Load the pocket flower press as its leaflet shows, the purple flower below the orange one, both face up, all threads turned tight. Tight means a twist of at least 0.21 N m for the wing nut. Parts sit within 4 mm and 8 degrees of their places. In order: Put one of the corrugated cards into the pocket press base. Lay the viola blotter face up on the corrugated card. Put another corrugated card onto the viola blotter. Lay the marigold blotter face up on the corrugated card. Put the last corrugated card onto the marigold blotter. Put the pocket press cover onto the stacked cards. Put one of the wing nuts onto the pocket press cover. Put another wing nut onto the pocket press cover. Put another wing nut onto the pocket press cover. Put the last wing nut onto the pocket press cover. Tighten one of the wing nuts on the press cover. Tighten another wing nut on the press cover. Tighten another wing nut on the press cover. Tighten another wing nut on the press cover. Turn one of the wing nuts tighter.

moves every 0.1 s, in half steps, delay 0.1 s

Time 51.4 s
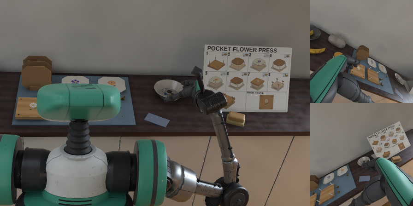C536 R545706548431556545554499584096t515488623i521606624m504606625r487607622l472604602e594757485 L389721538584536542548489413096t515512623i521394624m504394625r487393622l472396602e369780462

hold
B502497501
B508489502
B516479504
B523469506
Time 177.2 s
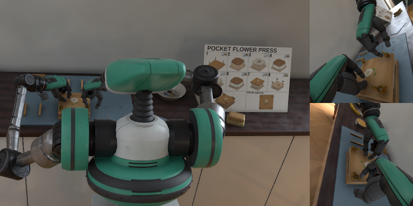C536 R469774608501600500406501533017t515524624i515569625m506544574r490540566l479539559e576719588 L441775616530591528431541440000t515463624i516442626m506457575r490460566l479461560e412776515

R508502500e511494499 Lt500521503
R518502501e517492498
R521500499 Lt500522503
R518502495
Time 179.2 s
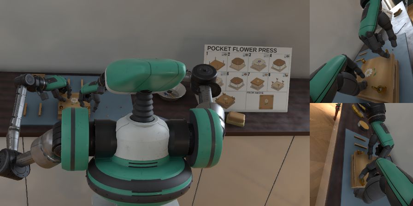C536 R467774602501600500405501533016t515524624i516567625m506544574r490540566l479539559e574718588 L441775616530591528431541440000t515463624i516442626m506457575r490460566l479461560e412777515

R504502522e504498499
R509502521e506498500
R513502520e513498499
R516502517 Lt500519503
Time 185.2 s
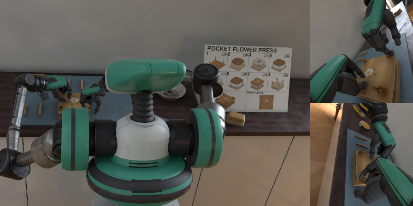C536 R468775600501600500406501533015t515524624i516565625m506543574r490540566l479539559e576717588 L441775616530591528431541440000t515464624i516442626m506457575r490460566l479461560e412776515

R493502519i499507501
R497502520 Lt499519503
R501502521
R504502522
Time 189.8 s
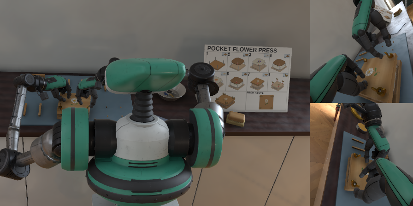C536 R465771604500600500405500531017t515524624i515570626m506543574r490540566l479539559e573717588 L441775616530591528431541440000t516464624i516442626m506457575r490460566l479461560e412777515

R517524507
R507524504
Lt499515503
hold
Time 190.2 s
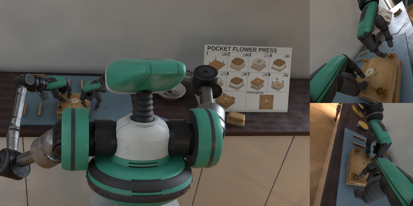C536 R468775605500600500405500530017t515524624i515570626m506543574r490540566l479539559e576719588 L441775616530591528431541440000t515464624i516442626m506457575r490460566l479461560e412777515

Lt499515503
hold
R501502502
R505502504
R510502503 Lt499515503
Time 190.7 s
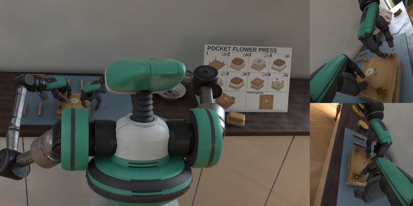C536 R469775605500600500405500530017t515524624i515570626m506543574r490540566l479539559e576719588 L441775616530591528431541440000t515464624i516442626m506457575r490460566l479461560e412777515

R510502503
R510502501
R510502501i500497499
R513502499 Lt499515503
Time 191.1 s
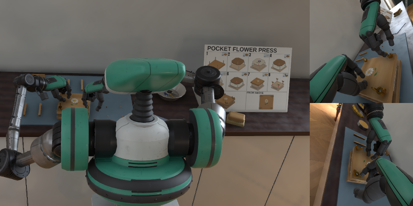C536 R471775605499600500405499530019t515524624i515572626m506543574r490540566l479539559e578719588 L441775615530591528431541440000t515463624i516442626m506457575r490460566l479461560e412777515

R513502497i500495499
R509502496i500494499
R508502494i501493499
R506502491e507490498
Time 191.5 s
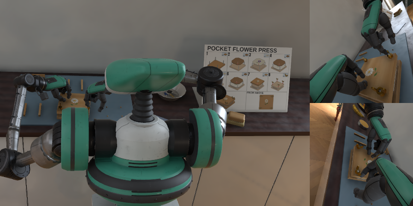C536 R473775604500600500405500531018t515524624i515571626m506543574r490540566l479539559e581719588 L441775616530591528431541440000t515464624i516442626m506457575r490460566l479461560e412777515

R503502490i501494499
R499500489 Lt498515503
R497502489
R494502490
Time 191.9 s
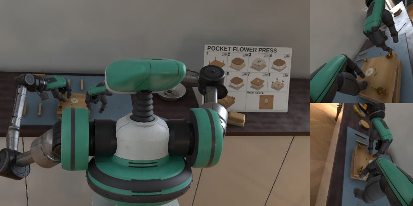C536 R474775601500600500405500531016t515524624i515567625m506543574r490540566l479539559e581718587 L441775615530591528431541440000t515464624i516442626m506457575r490460566l479461560e412776515

R492502490
R492502492
R490502491i500499500
R489502493
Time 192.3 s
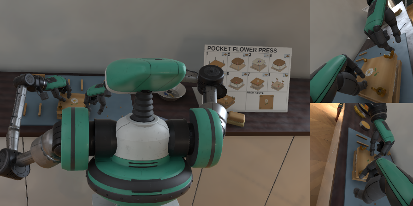C536 R473775600500600500405500531015t515524624i515566625m506543574r490540566l479539559e580718587 L441775615530591528431541440000t515464624i516442626m506457575r490460566l479461560e412776515

R488502492i500501500
R487502494i500502501
R486502496i500504501 Lt499515502
R486502498
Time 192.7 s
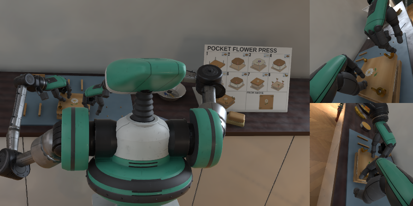C536 R471775598500600500405500531015t515524624i515565625m506543574r490540566l479539559e579718588 L441775615530591528431541440000t515464624i516442626m506457575r490460566l479461560e412776515

R484504498i500505501
R485504502i500506501 Lt500515503
R486502505i500506501
R488502507i499506501
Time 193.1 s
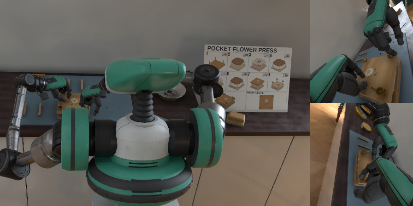C536 R468775598500600500405500530016t515524624i516566625m506543574r490540566l479539559e576718588 L441775615530591528431541440000t515463624i516442626m506457575r490460566l479461560e412776515

R489502511i499506500 Lt500515503
R492502514i499505500
R494502515i499505500
R498502516
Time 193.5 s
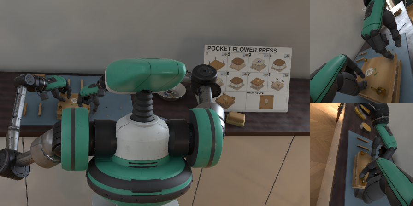C536 R466775599500600500405500530017t515524624i516570625m506544574r490540566l479539559e574718588 L441775615530591528431541440000t515463624i516442626m506457575r490460566l479461560e412776515

R500502515
R500502515i498502500
R502502515
R504502516i498501501
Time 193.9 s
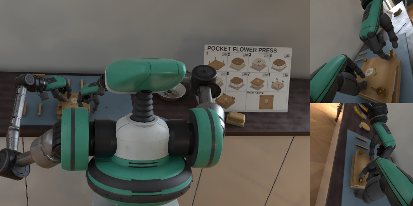C536 R467775602500600500405500530018t515524624i515571625m506544574r490540566l479539559e574719588 L441775615530591528431541440000t515463624i516442626m506457575r490460566l479461560e412776515

R506502514 L501520502
R507502512i499499500
R509502513 Lt500516503
R511502513i500496499
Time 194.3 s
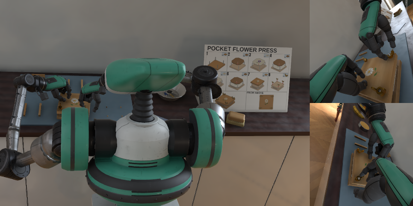C536 R468775603500600500405500530019t515524624i514573626m506543574r490540566l479539559e575719588 L441775615530591528431541440000t515463624i516442626m506457575r490460566l479461560e412776515

R512502509
R512502508i500495499
R513502506i500493499e511492499
R513502506i500491499
